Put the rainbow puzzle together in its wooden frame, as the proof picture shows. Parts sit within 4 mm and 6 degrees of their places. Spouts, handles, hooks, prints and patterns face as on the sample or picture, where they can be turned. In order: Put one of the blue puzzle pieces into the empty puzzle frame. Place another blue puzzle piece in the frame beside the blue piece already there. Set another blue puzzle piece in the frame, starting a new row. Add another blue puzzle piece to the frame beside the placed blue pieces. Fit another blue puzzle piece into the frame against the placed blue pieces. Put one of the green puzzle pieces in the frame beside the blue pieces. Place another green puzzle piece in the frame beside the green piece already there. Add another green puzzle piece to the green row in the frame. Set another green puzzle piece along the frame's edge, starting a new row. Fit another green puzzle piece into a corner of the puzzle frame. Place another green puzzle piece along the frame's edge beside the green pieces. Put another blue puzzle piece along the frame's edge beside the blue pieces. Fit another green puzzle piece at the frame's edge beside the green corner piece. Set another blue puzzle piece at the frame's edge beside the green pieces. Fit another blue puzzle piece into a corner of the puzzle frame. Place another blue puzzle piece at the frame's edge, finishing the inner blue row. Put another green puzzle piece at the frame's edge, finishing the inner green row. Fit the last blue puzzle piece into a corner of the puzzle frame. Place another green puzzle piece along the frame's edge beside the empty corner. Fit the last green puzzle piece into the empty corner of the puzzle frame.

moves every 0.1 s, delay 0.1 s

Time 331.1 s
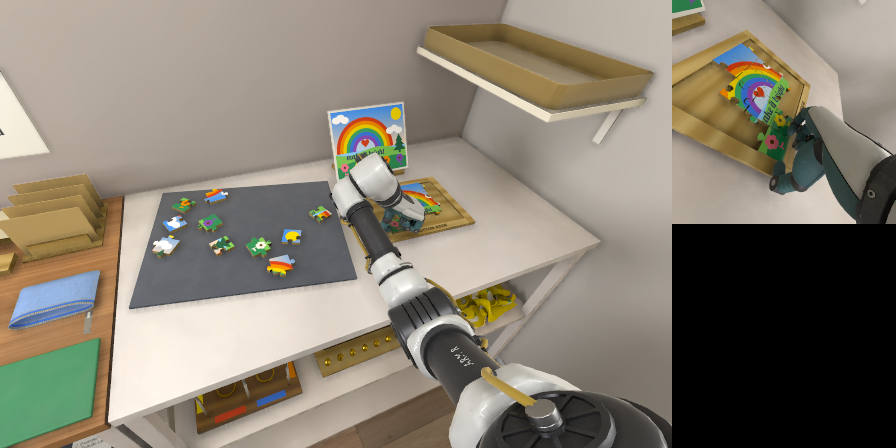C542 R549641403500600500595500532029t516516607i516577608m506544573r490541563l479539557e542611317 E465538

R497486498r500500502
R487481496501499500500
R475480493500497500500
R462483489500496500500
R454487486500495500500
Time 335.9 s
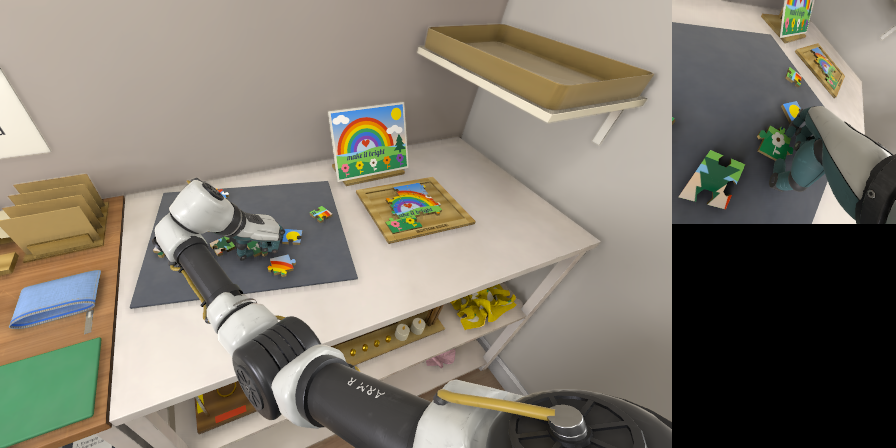C542 R467641381500600500581500559023t517520607i517572608m506544565r490541557l478541552e490605299 E465538

R527476508500491500500
R544482513500485500500
R558489518500481500500
R565494520500478500500
R566497520500477499500
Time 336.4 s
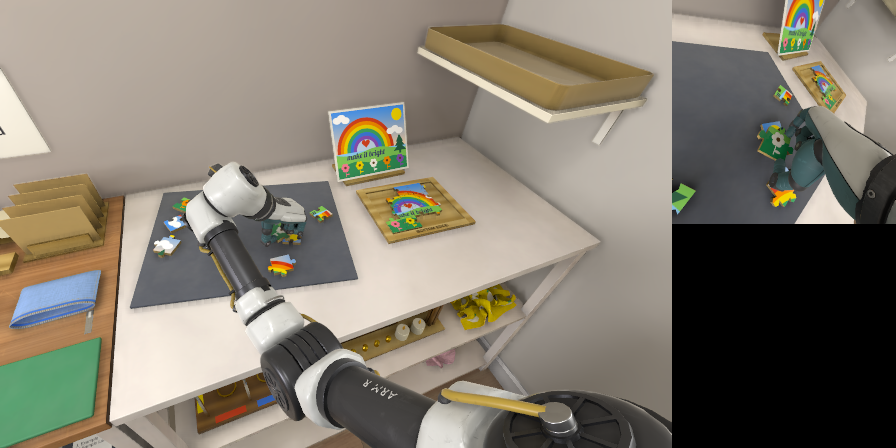C542 R483633386500600500569501572024t517520607i517572608m506545563r490542556l478542551e501612301 E465538

R567497520501477499500
R567498520501477500500
R568498521500477500500
R568498521500477500500
R567498521500477500500
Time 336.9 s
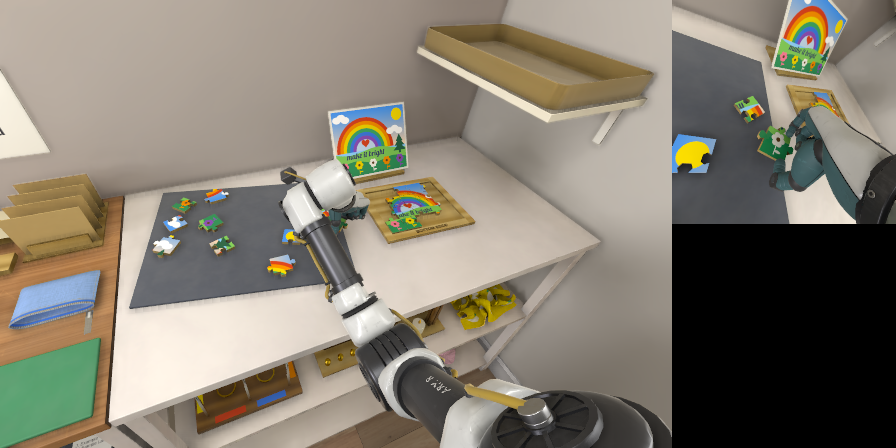C542 R519633398500600500532500595024t517520607i517572608m506545563r490542556l478542551e544618309 E465538

R566498520500477501500
R567498520500477501500
R567498519500477501500
R567499520500478500500
R560501518501480501500
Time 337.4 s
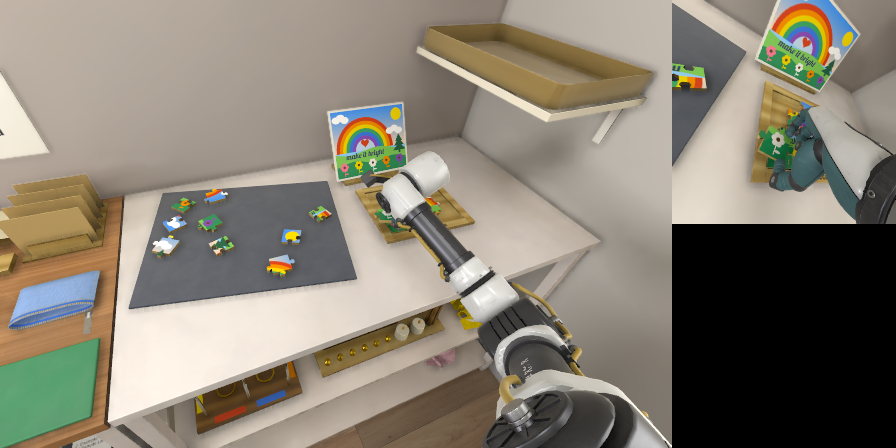C542 R551633409501600499492501600024t517520607i517572608m506545563r490542556l478542551e584598311 E465538

R552505516501483501500
R538510511501487501500
R524513507501492500500
R512510502500496500500
hold
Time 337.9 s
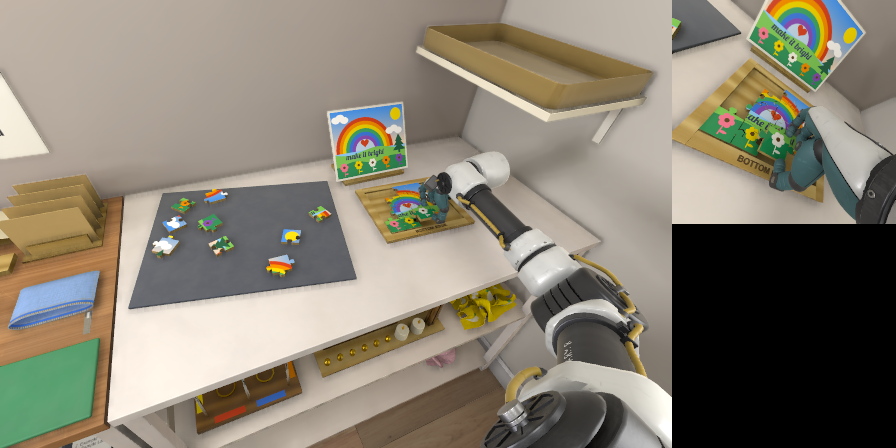C542 R571638416500600500470500595024t517520607i517572608m506545563r490542556l478542551e588591313 E465538

hold
hold
hold
hold
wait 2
R500498497503500500500
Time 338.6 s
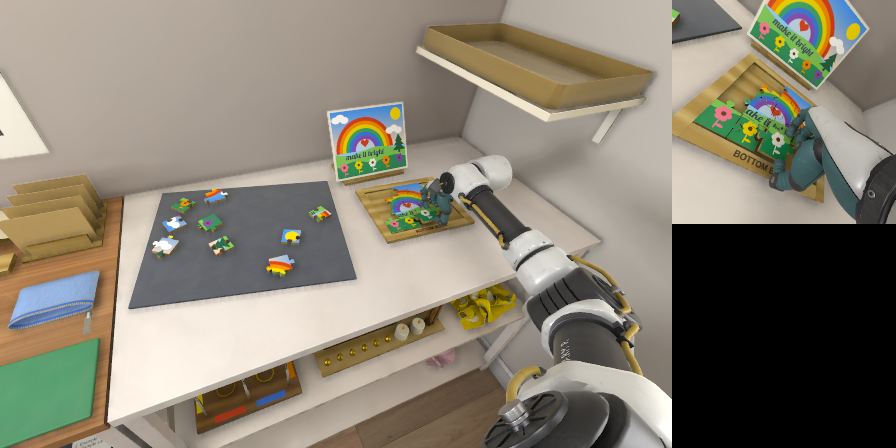C542 R572638416500600500469500595024t517520607i517572608m506545563r490542556l478542551e588591313 E465538

R500498496506500500500
R499499496507500499500
R499500497506499499500
R499501498
R500501498
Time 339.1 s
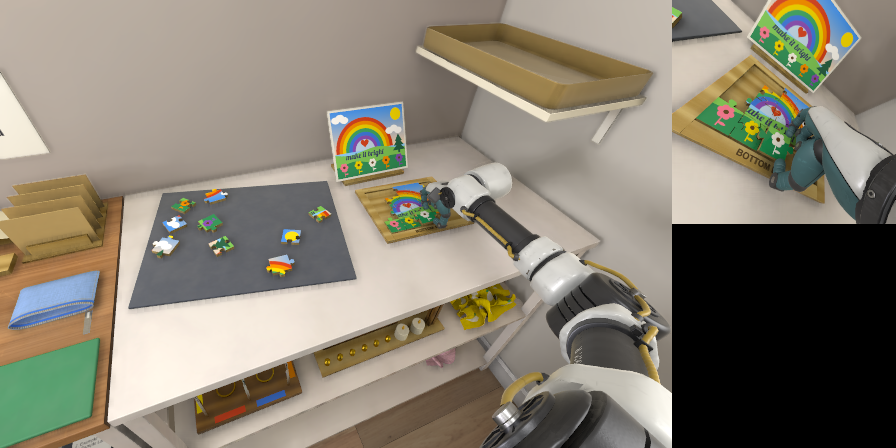C542 R571639416501600508468493595024t517520607i517572608m506545563r490542556l478542551e593589309 E465538

R499501498
hold
R500499499499499501500
R501498500496499502500
R500499500494500503500
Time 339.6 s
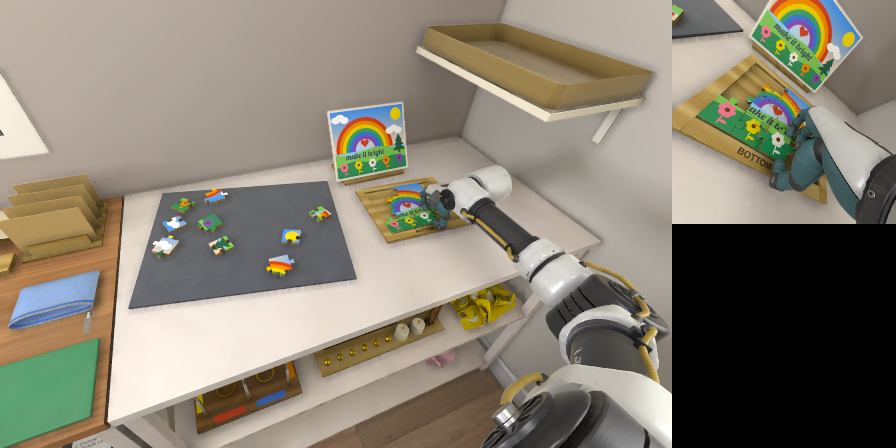C542 R572640416500600506467494594024t517520607i517572608m506545563r490542556l478542551e592590310 E465538

R499500499493500503500
R499500499494500502500
R499499498497500501500
R499499498t499513496m500500499r499501500
hold
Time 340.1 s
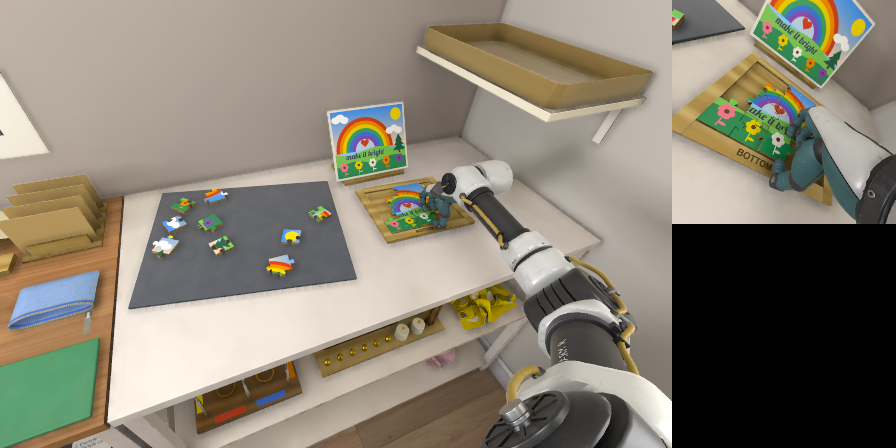C542 R571641415496600498468500595024t517520607i517572608m506545563r490542556l478542551e587591313 E465538

hold
hold
R500497498t500511496i502489496
Rt500505499i501495499
Rt500499500i500501500
Rt500497500i500503500
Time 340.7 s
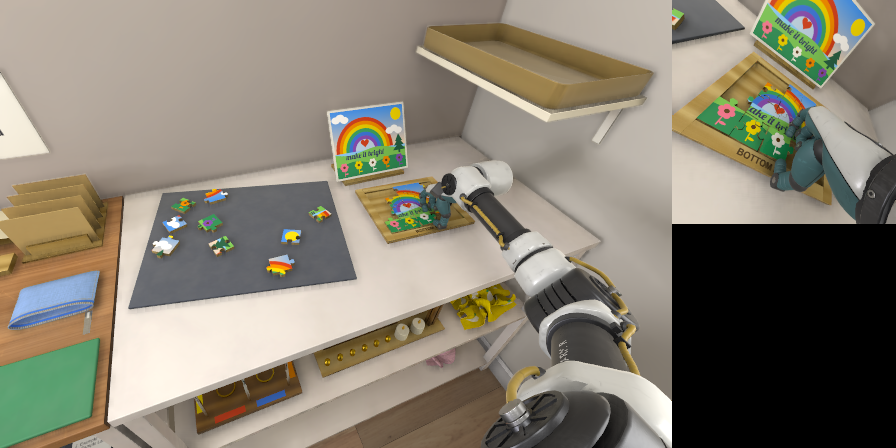C542 R571641415496600499468500595024t515520607i517573608m506545562r489543556l478542551e588591313 E465538

Rt499496500i499504499
Rt500497500i499504500m500499503r500499502l500499501
Rm500499506r500500504l501497503
R499494498t500496503i499505504r500499504l500499504
R499489498500501499500m500500506r500498507l501499503
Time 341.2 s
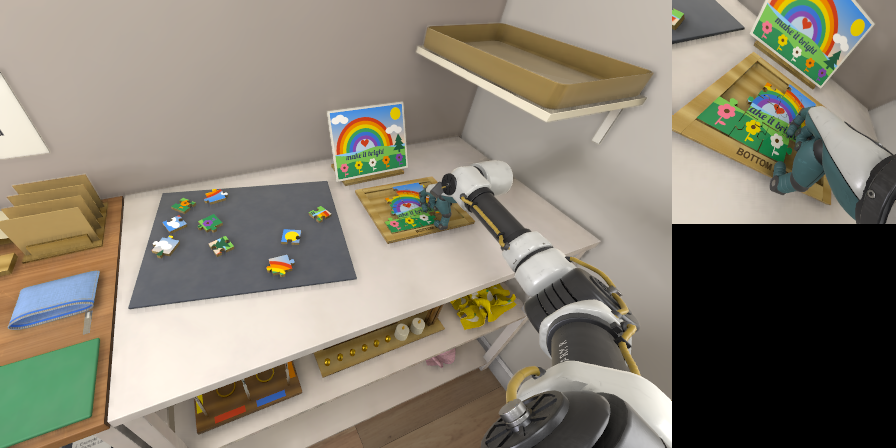C542 R571641415496600499468500595029t515516607i516577608m506544565r490542558l478541552e588591313 E465538

R496485499501505498500m500500506l501500506
R491484499501511498500t500499501m500500505
R485486499500518498500r500500502
R480487500500524498500m500500502r500500502
R476490501500528499500
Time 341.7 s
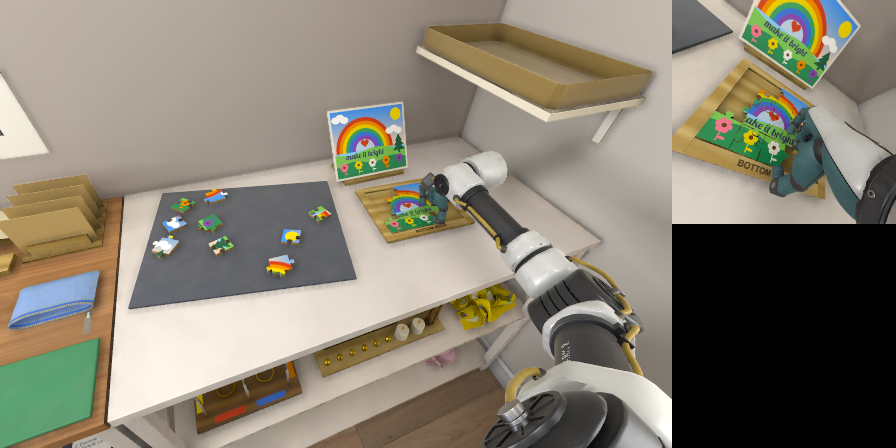C542 R567635416499600499485501599035t515513610i515581611m506544573r490540565l479539559e585594313 E465538

R475491501501531499500
R475494501500532499500
R475495501500532499500
R475498501500532500500
R475499501500532500500
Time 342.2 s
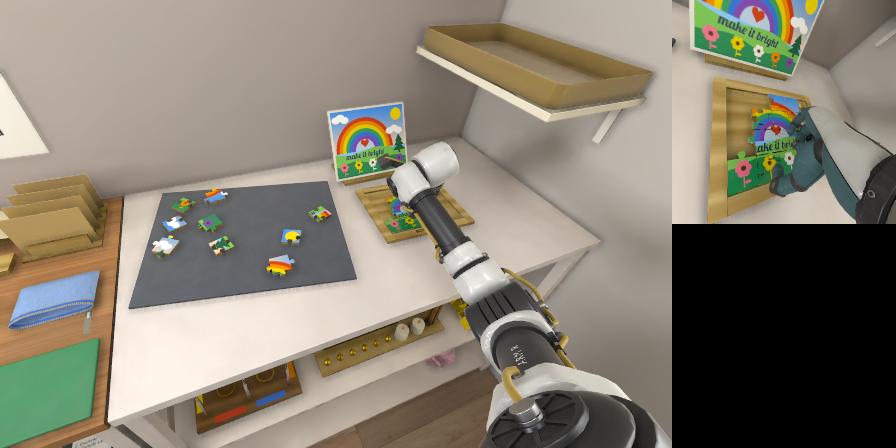C542 R557633417500600500532500595035t515513610i515581611m506544574r490540566l479539559e568604316 E465538

R475499501500532499500
R474499501500532499500
R476500501500529499500
R478500500500527499500
R483501500500522499500
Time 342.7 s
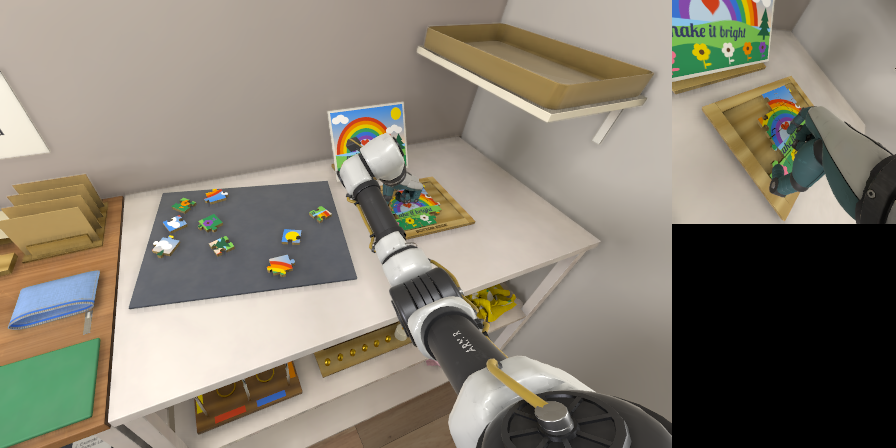C542 R545633418500600500576500565035t515513610i515581611m506544574r490540566l479539559e540604323 E465538

R487502499500517500500
R492502499500511500500
hold
hold
R500498499500500500500
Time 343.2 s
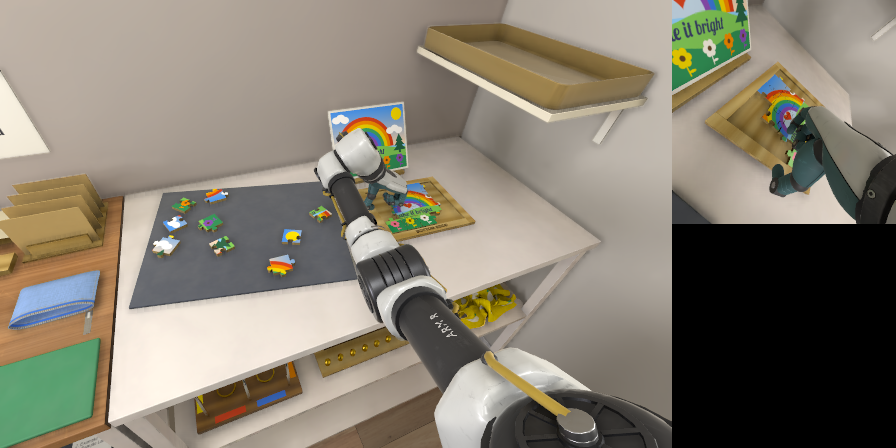C542 R539635418500600500590500543035t515513610i515581611m506544574r490540566l479539559e529597327 E465538

hold
hold
B500500501
B501498507
B503495519
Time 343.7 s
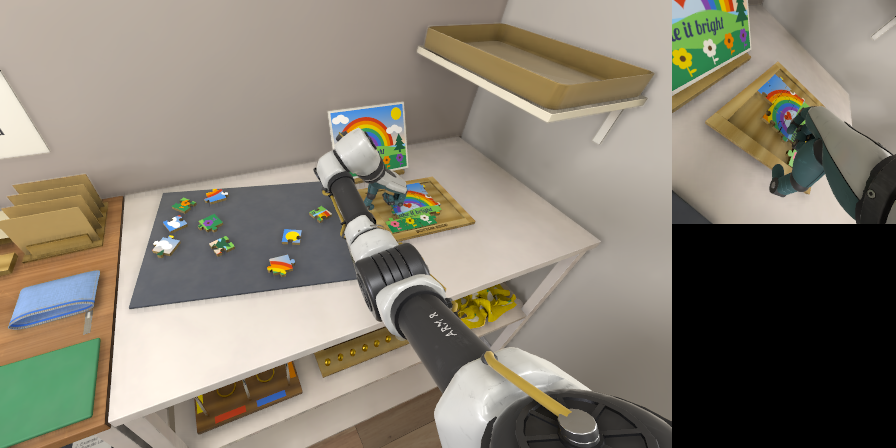C542 R539635418500600500590500543035t515513610i515581611m506544574r490540566l479539559e528596327 E465538

R500498499 B505490533
B507486547
B508483558
B510481568
B511480573
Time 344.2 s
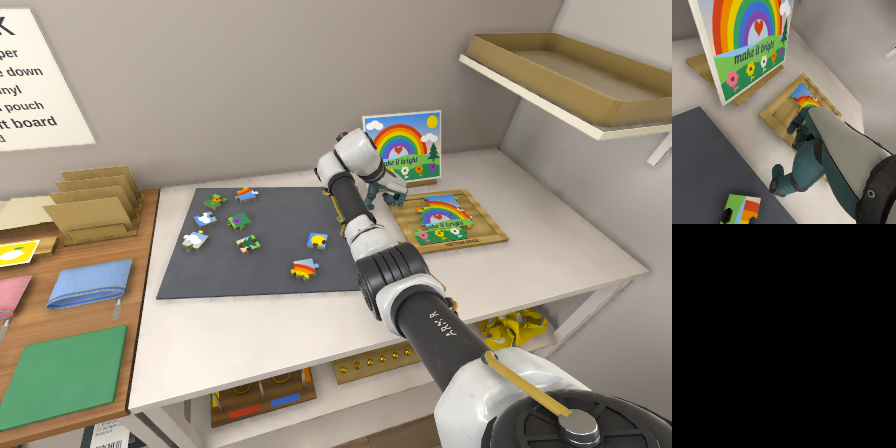C542 R539635419500600500590500543035t515513610i515581611m506544574r490540566l479539559e528596328 E465538

B512479577
B512478579
B512479577
B511480572
B510482565
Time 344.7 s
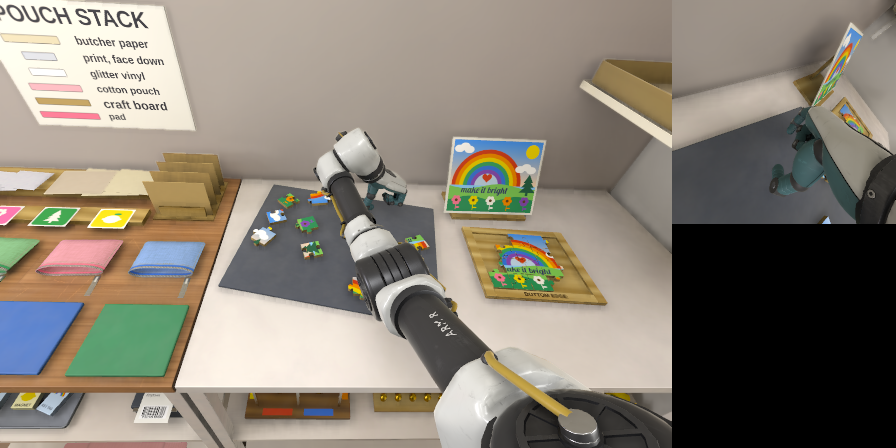C542 R539635418500600500590500543035t515513610i515581611m506544574r490540566l479539559e526596329 E465538

B508485555
B506488543
R500497497 B504492530
B502495516
hold
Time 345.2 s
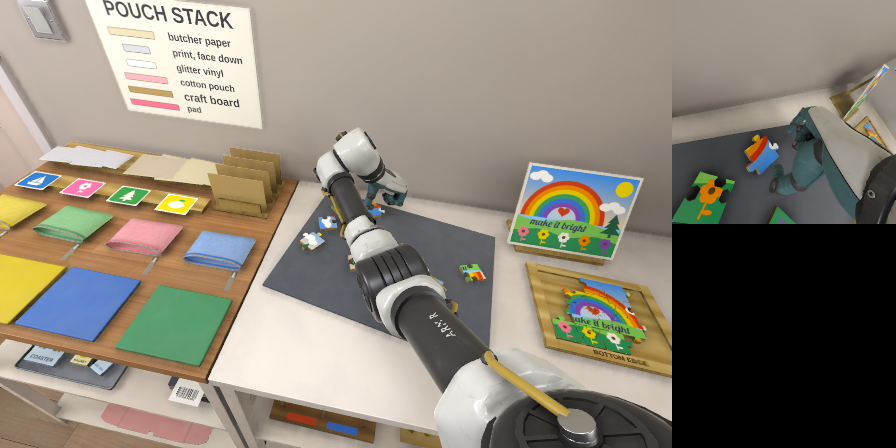C542 R539635418500600500590500543035t515513610i515581611m506544574r490540566l479539559e528597327 E465538

hold
hold
hold
R499500499
R496505500
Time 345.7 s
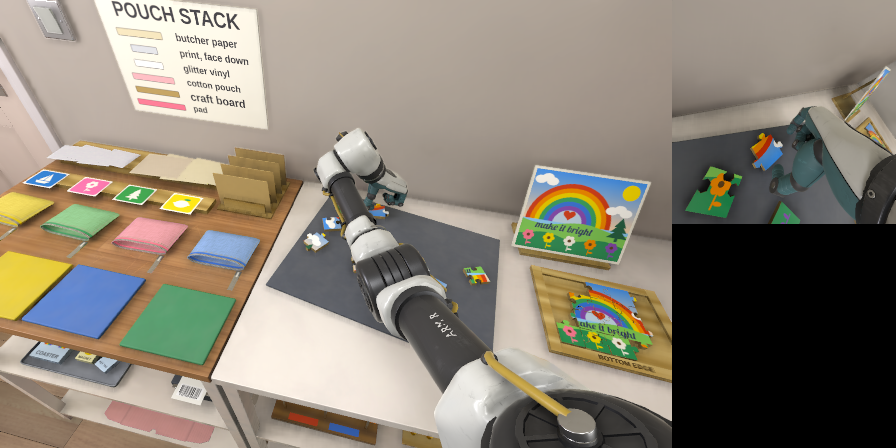C542 R539634418500600500590500543035t515513610i515581611m506544574r490540566l479539559e529597327 E465538

R493511501500499500500
R493513501
R495513500
R498509499
R499506498
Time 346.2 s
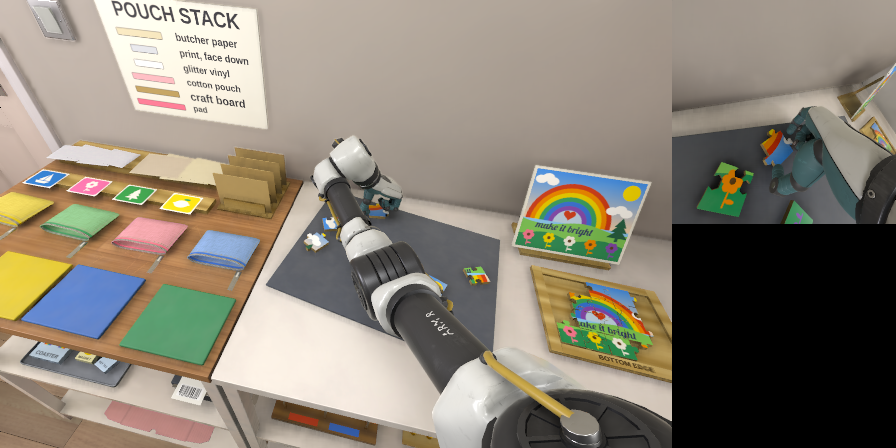C542 R537640419500600500590500544035t515513610i515581611m506544574r490540566l479539559e526596327 E465538

R500502498
hold
hold
Rt501505496i501494496
Rt502512496i502488496
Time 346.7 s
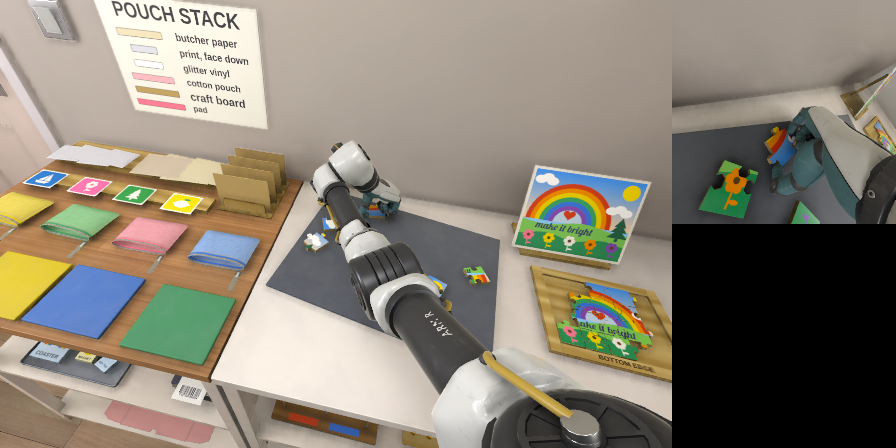C542 R537642419500600500590500544035t515513610i515581611m506544574r490540566l479539559e526596327 E465538

hold
Rt500501501i500501501
Rt499505500i500496500m500500497r500500497l500500498
Rt500510499i501491498
Rt500511498i501489497m500500497l501500497
Rm500500497r500500497
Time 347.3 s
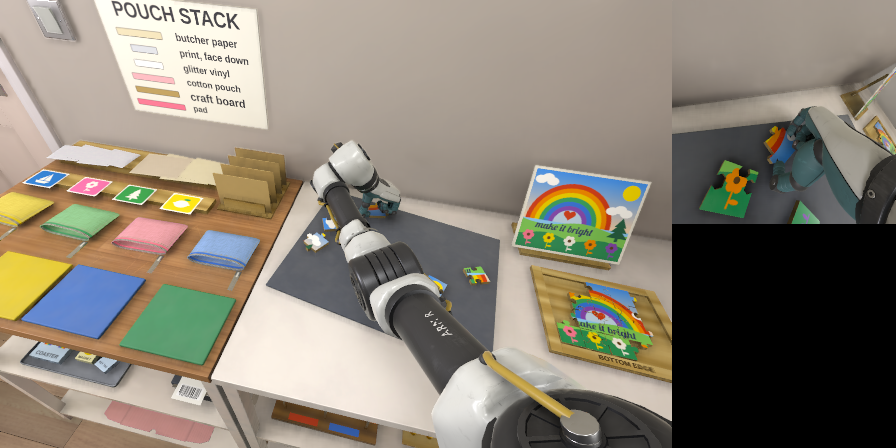C542 R537642419500600500590500544028t516517608i516576609m506544572r490540564l478540558e526596327 E465538

Rt501511497m500500497l501501498
Rt502513495i502488495m500500497r500500497l500500498
Rm500500497r500500497l500500498
hold
R500496498i502488495m500500497r500501497l500501498
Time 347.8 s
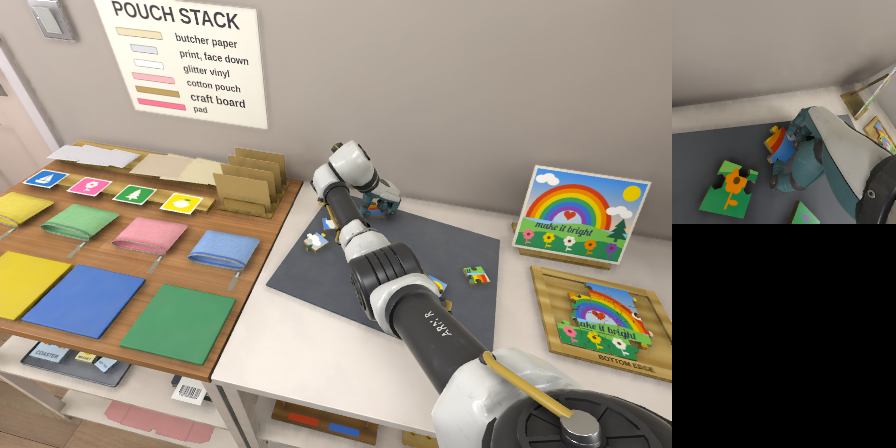C542 R537642419500600500590500544027t516518608i516576608m506544568r490540560l479540554e526596327 E465538

R500493498
R500487498500498500500m500500497r500501498l500501498
R500483497500494500500
R500482494500487500500t500512496m500501498r500501498l500501498
R500486491500478500500
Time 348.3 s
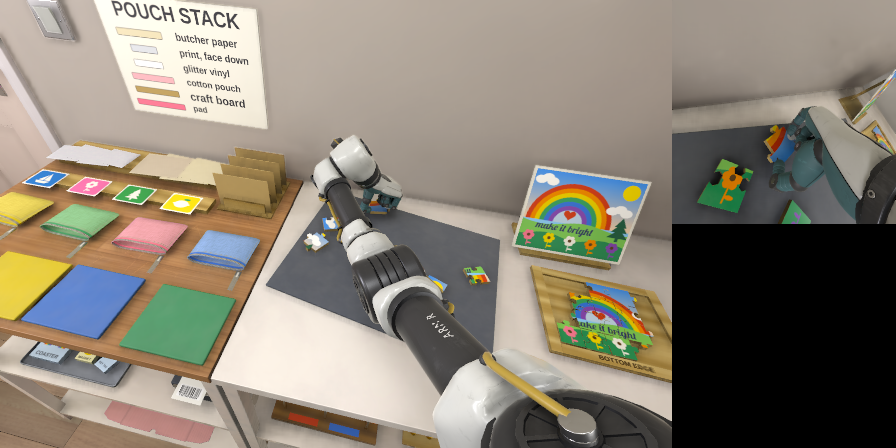C542 R537637418500600500586500551027t517518608i516577608m506544564r490541557l478541552e529599326 E465538

R500489489500471500500
R499491488500468500500r500502499
R499492488500466500500
R499493487500465501500
R499494488500465501500
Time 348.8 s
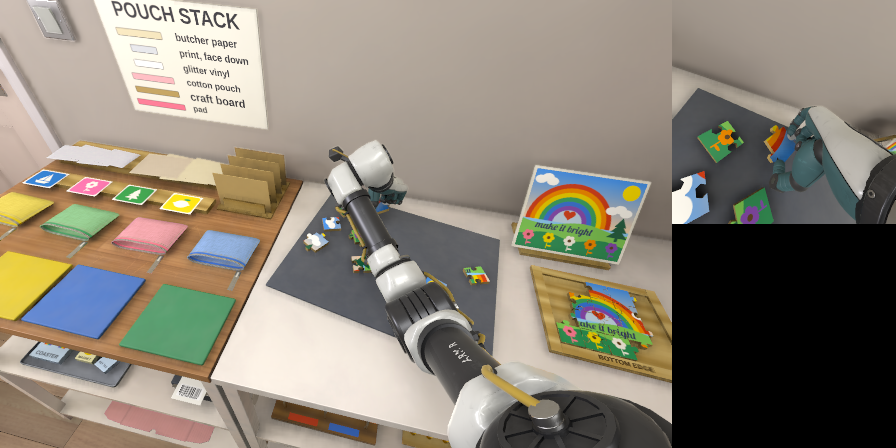C542 R537634414501600500553500585028t516518608i516577608m506545563r490543555l478542551e541609319 E465538

R499495487500465501500
R499496488500465501500
R500497488500465501500
R500497488500465501500
R499497488500466500500
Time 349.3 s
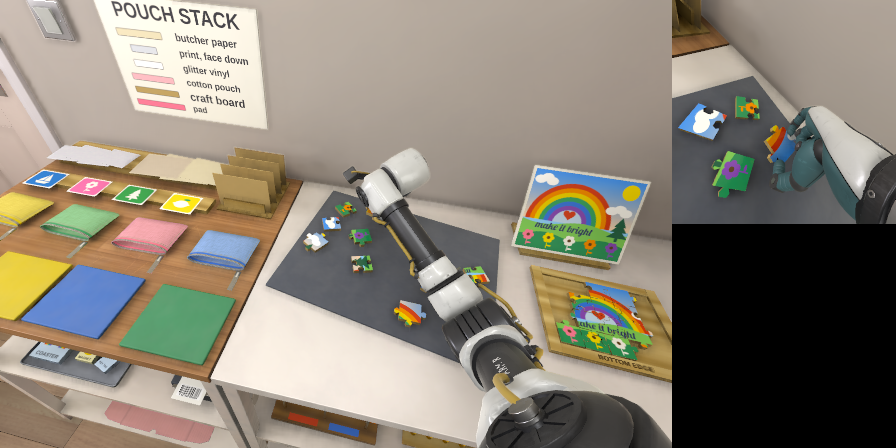C542 R536633408500600500496500600028t516518608i516577608m506545563r490543555l478542551e563610313 E465538

R499497488500466500500
R499498488500466501500
R500498488500465501500
R500498488500465501500
R501498489500465501500
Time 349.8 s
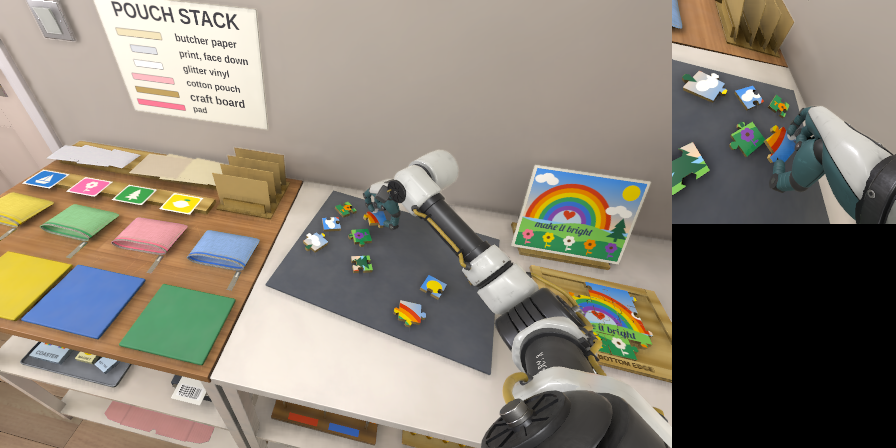C542 R535633402501600500436500576028t516518608i516577608m506545563r490543555l478542551e582599312 E465538

R500498489500466501500
R500498489500465501500
R499499488499465500500
R499499488500465500500
R498499487500465500500
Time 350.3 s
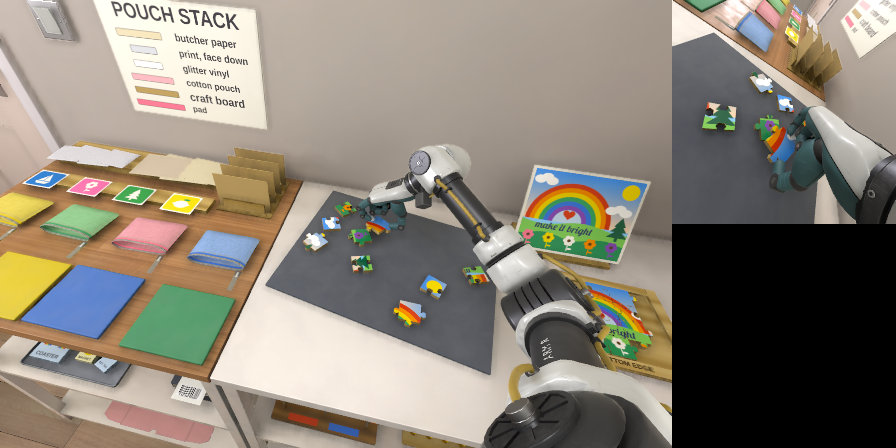C542 R535633398500600500406500533028t516518608i516577608m506545563r490543555l478542551e581595315 E465538

R499500487500466500500
R499500489500470500500
R499501491500475500500
R499501492500481500500
R499501494500487500500
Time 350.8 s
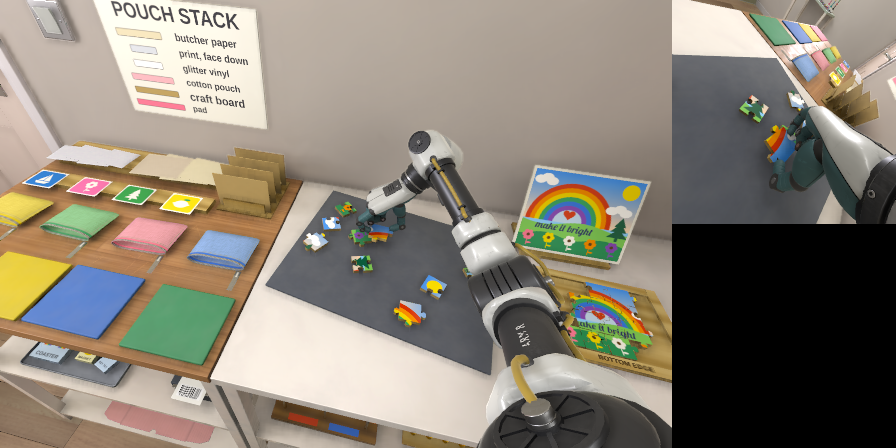C542 R535634393500600500401500483028t516518608i516577608m506545563r490543555l478542551e571595322 E465538

R500499496
R500498498
hold
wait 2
B498498500
B495495499
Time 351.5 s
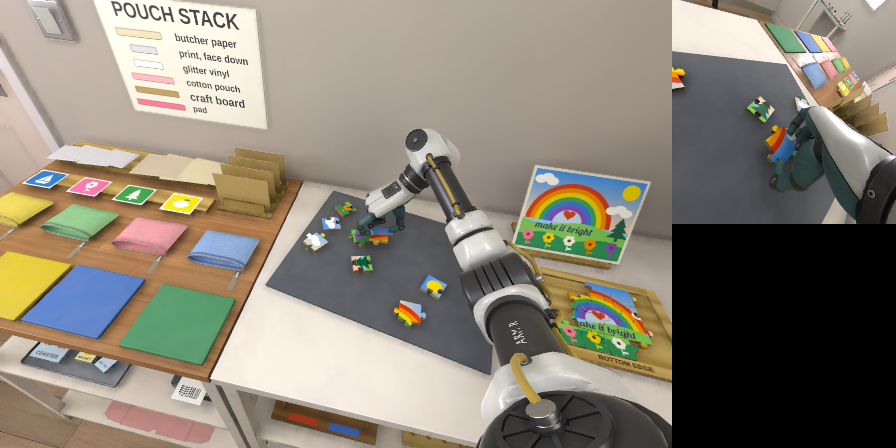C542 R535635392500600500403500475028t516518608i516577608m506545563r490543555l478542551e568595323 E465538

B490492499
B486488498
B482485498
B478481497
B475479497
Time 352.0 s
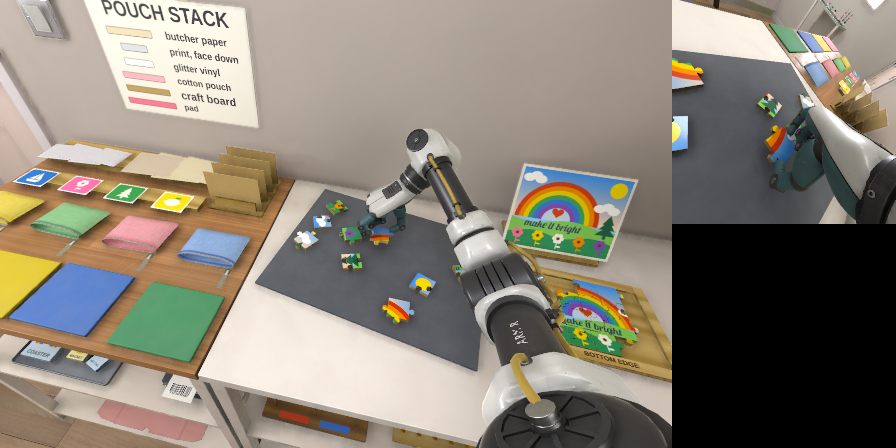C542 R535635392500600500403500475028t516518608i516577608m506545563r490543555l478542551e570595323 E465538

B472476496
B470473496
B467471495
B465470495
B463468495
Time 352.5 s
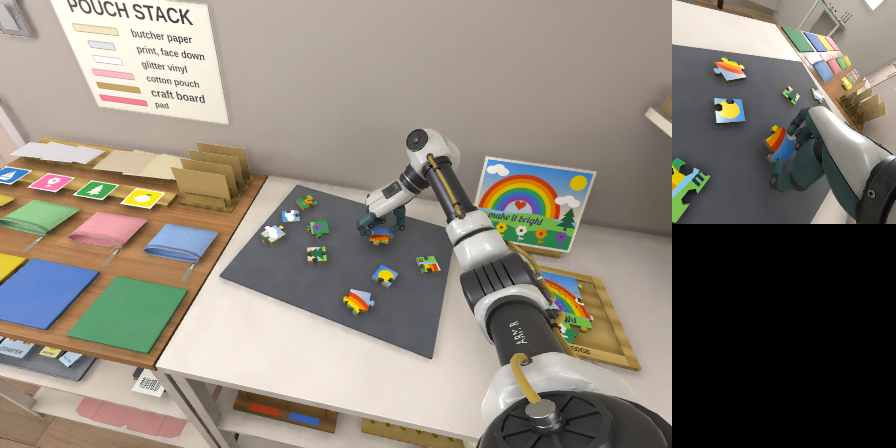C542 R535635392500600500403500475028t516518608i516577608m506545563r490543555l478542551e570595322 E465538

B462467495
B461467495
B461467495
B462467495
B462467495
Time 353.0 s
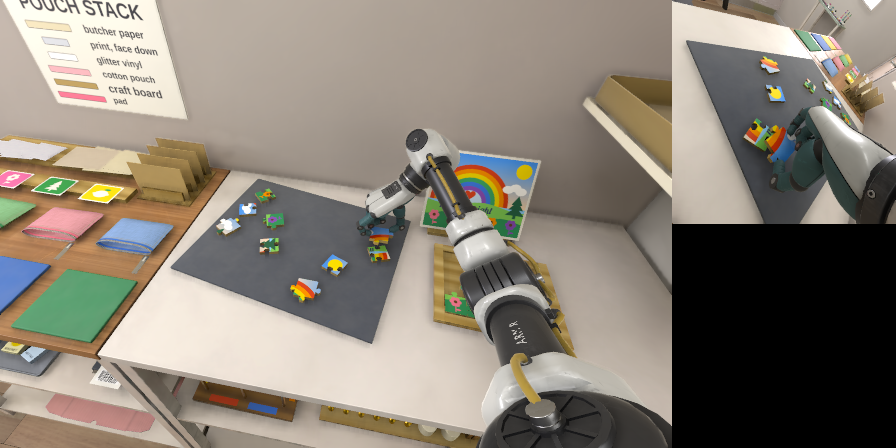C542 R535635392500600500403500475028t516518608i516577608m506545563r490543555l478542551e567595323 E465538

B463468495
B464469495
B466470495
B469473496
B471475496
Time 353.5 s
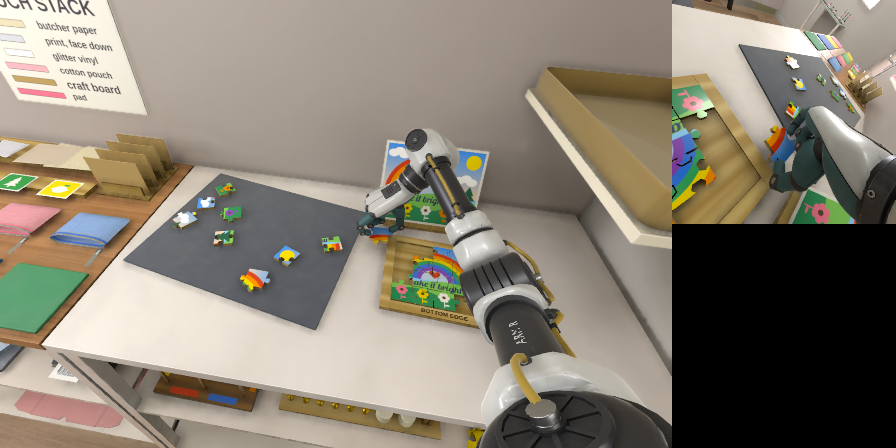C542 R534635392500600500403500475028t516518608i516577608m506545563r490543555l478542551e569595323 E465538

B474478497
B477481497
B481484498
B485487498
B489491498
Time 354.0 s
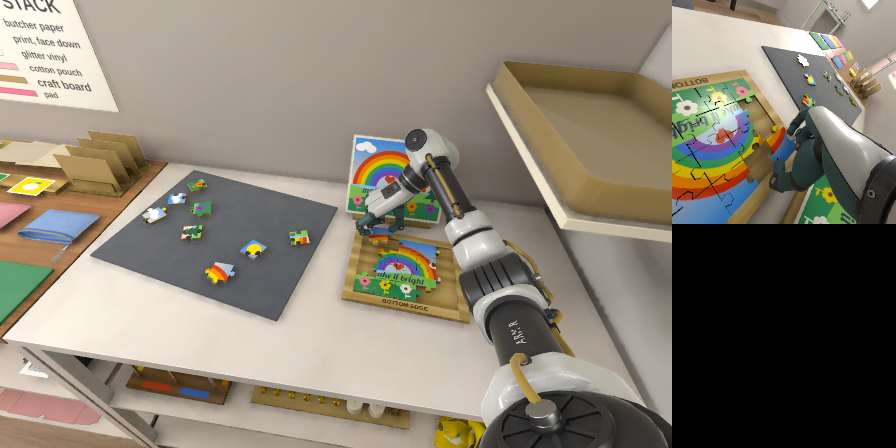C542 R534635392500600500403500475028t516518608i516577608m506545563r490543555l478542551e568595323 E465538

B493494499
Rt499512496
hold
hold
R502505501
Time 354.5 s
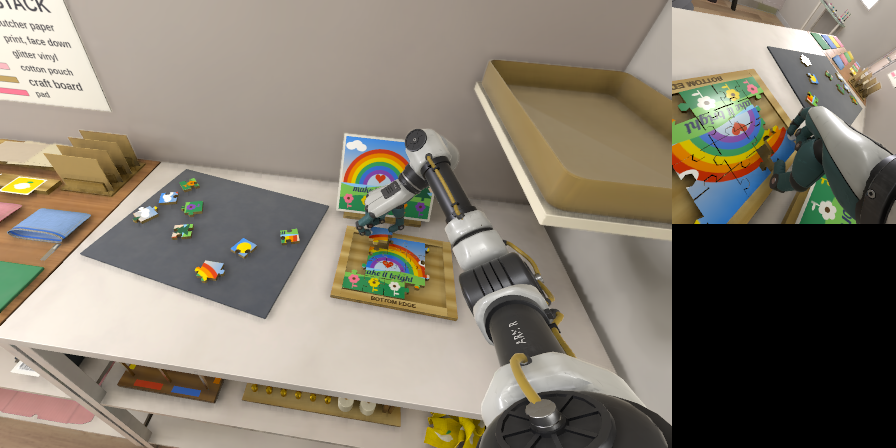C542 R535635392500600500403500475027t515518607i516577608m506545563r490543555l478542551e567595323 E465538

R505511502500501500500
R505510501
hold
hold
hold
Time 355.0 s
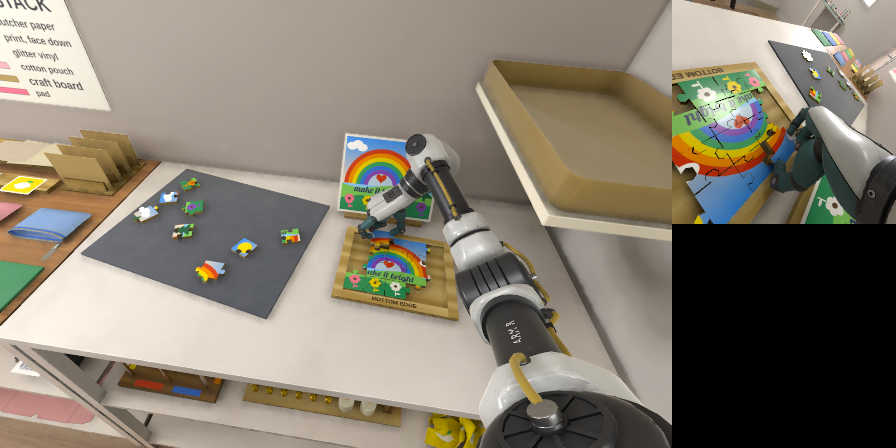C542 R536638393500600500403500476027t515518607i516577608m506545563r490543555l478542551e566595323 E465538

R500499498503500498500
R501500498508501496500
R500501497509501495500
R500501497507500496500
R499501498503500497500
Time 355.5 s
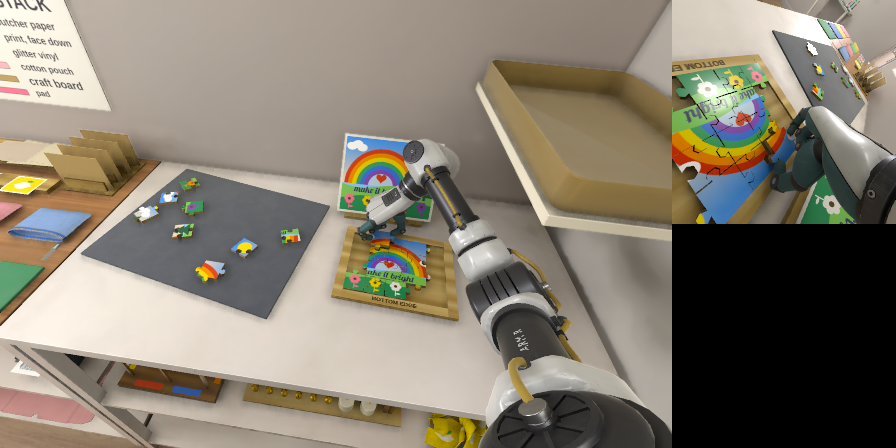C542 R536639393505600509403507477027t515518607i516577608m506545563r490543555l478542551e570597321 E465538

R499501499
R499500499500500500500
R500500498500499500500
R500499497499498502500
R500499498497499504500
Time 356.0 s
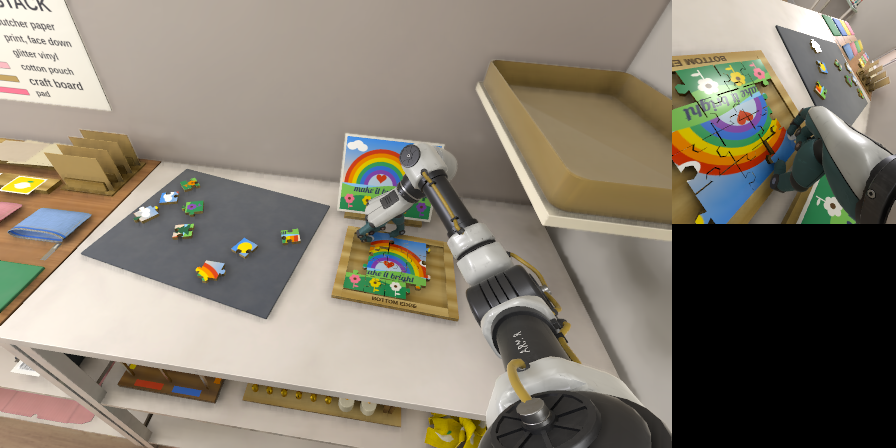C542 R536641393506599510403508476027t515518607i516577608m506545563r490543555l478542551e570598320 E465538

R500499499496499506500
R500499498496500507500
R500499497497500505500
R500500497
R499500498
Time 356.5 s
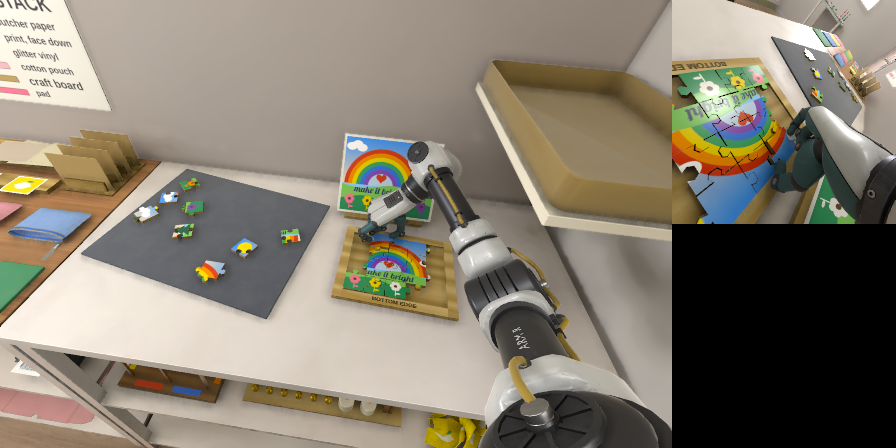C542 R536641393498600504403499476027t515518607i516577608m506545563r490543555l478542551e569597321 E465538

hold
hold
hold
Rt501506498i501494498
R500497498t500500499i500499500
Rt500498501i500502500
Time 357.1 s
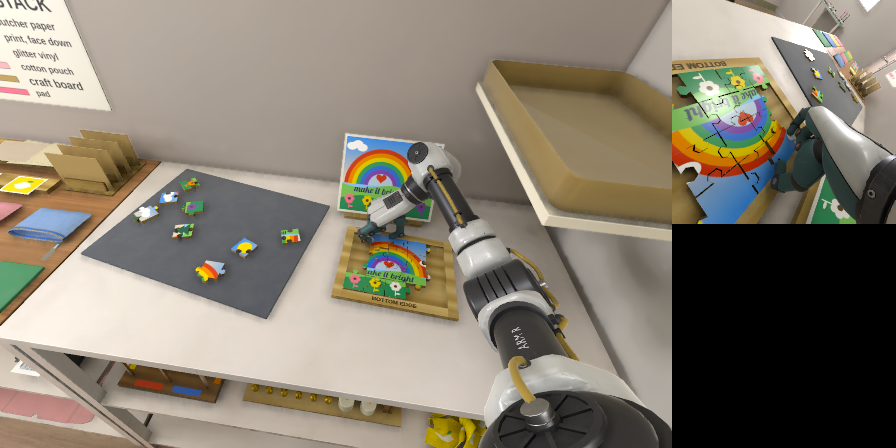C542 R536641393498600504403499475027t515518607i516577608m506545563r490543555l478542551e569597321 E465538

Rt499496503i499504503
hold
Ri500502501m500499505r500498504l501498504
Rt500497501
Rm500499504
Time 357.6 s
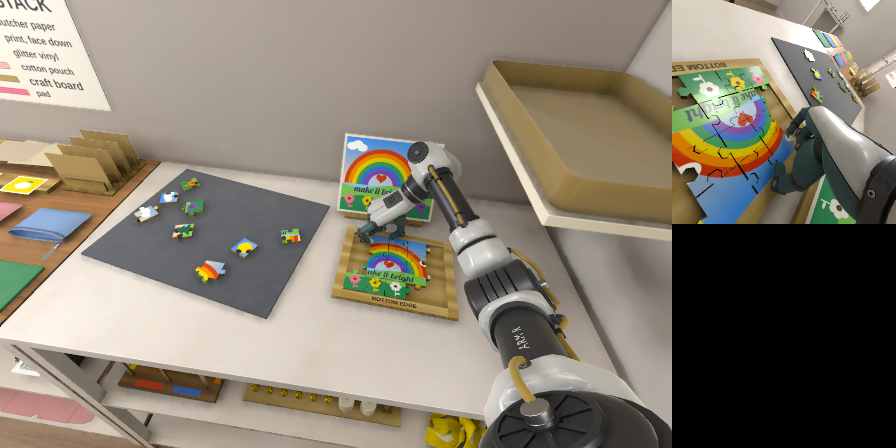C542 R536641393498600504403499475032t514516609i515581611m506545564r490543556l478541551e569597321 E465538

Rm500500501l500500501
Rt501497500
Rt501497501
R500496499t502500500i500498499m500500506r500499506l501499505
R499490499499501500500t501505500i500494499m500500505r500499505l501499504
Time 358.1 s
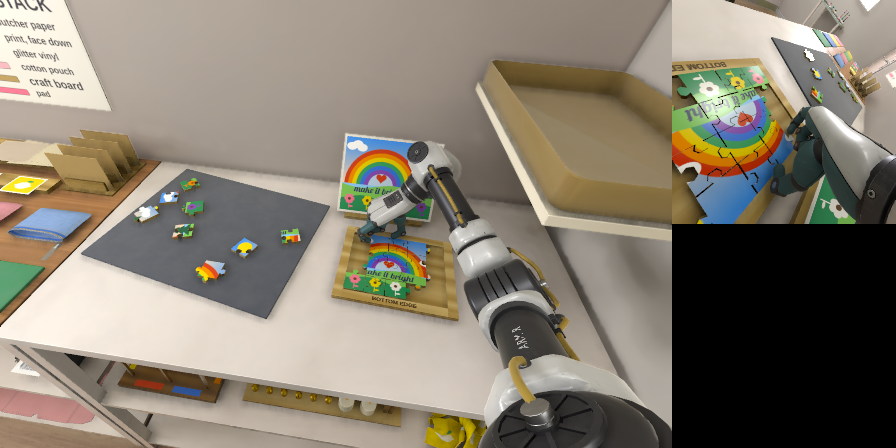C542 R536641393498600504403499475033t514513609i516580610m506544569r490541560l478540555e569597321 E465538

R496485499498505499500t501509499i501491498m500500501r500500501l501500501
R490482499498512499500t501511498i501490497m500500497r500500497l501500497
R484483499498520499500t501498498i500503499m500500502r500500502l500500502
R480484499498527499500r500500502l500500502
R477487499498531500500r499501503l500500503
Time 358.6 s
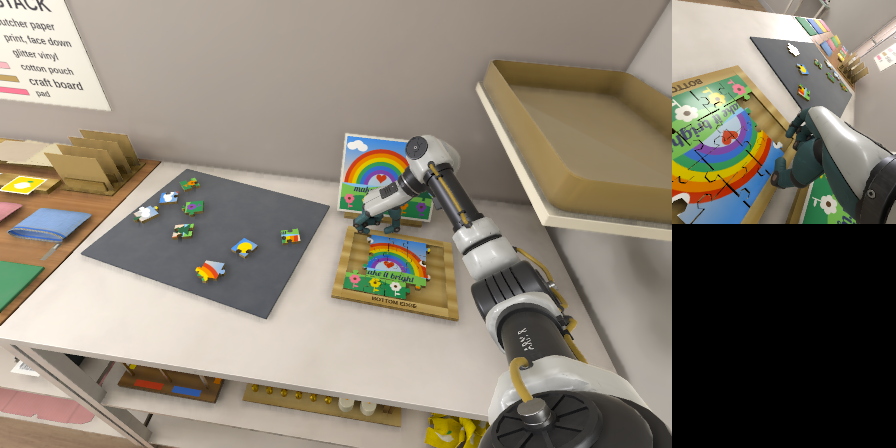C542 R531634393500600501400500500026t516518607i516575608m506543573r490540564l479539558e573597319 E465538

R476489499499534500500r500500502
R476492499500535500500l500500501
R477493499500535500500
R477495498500535500500
R477496498500536500500
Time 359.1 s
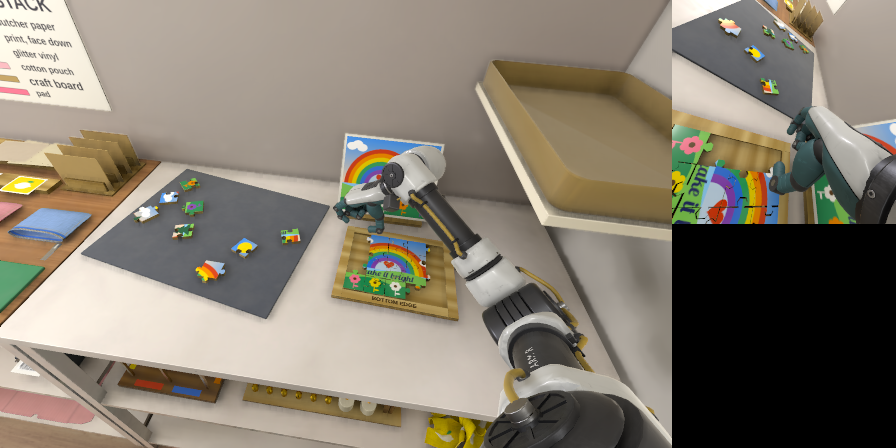C542 R521631393501600500413501550030t516516607i516578608m506544574r490540566l479539560e576601314 E465538

R477497498500536500500
R479496498501535500500
R480496498501534500500
R481497498500533500500
R481498498500532499500
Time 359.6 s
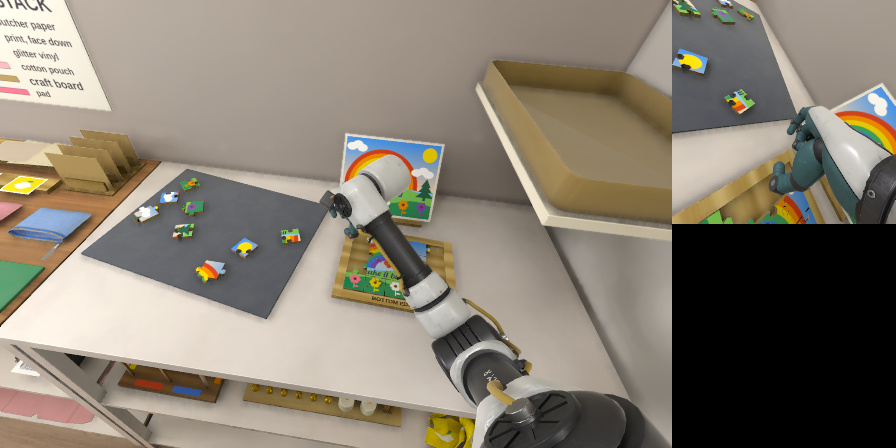C542 R510630393499600500456500590030t516516607i516578608m506544574r490540566l479539560e560615309 E465538

R482499498500531499500
R483499498500531499500
R484498498500531499500
R483499497500531499500
R483499497500530499500
